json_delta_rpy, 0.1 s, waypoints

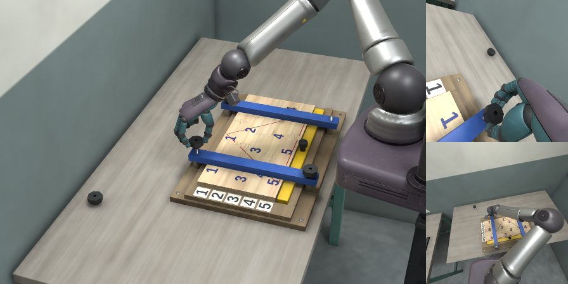R 555 82 98, -1 0 -100, 77 64 -1, 32, tips 15 23 124, 23 70 125, 7 70 125, -11 43 56, -22 42 51. Base. Camera -222 1319 1148, 41 -70 -59, -87 -49 -2

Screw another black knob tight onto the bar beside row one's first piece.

{"arm": {"position": {"x": -0.2, "y": 0.1, "z": -5.6}, "grip": 0.18, "thumb": {"thumb_x": 1.2, "thumb_y": 16.8, "thumb_z": -4.0}, "index": {"index_x": -1.2, "index_y": -9.1, "index_z": -2.0}, "middle": {"middle_x": -0.2, "middle_y": -8.6, "middle_z": -2.6}, "ring": {"ring_x": 0.1, "ring_y": -0.4, "ring_z": 0.0}, "little": {"little_x": 0.9, "little_y": -1.3, "little_z": 1.1}}, "base": {"forward": 0.3, "left": -0.4, "turn_left": 0.0}}
